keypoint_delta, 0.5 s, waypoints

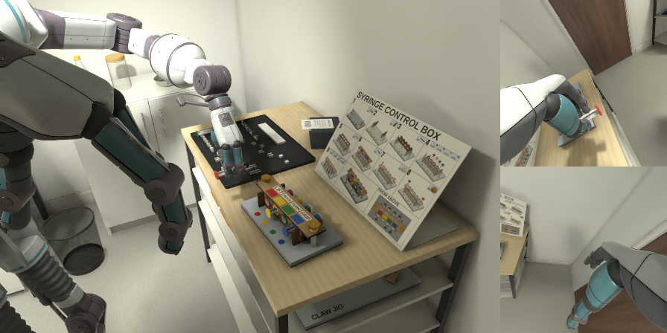R -145 195 241, 0 100 0, 99 0 -14, 119, tips 21 -14 152, 30 130 154, 6 130 155. L -102 589 907, -1 100 0, -44 0 90, 13, tips 22 -40 154, 33 -75 154, 9 -74 154. Base. Camera 729, -4 54 84, 100 7 0

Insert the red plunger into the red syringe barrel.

R500500500500499500500499500t500500500 L524526408505501488494501512t500491497i499504499m500505498 B500500500
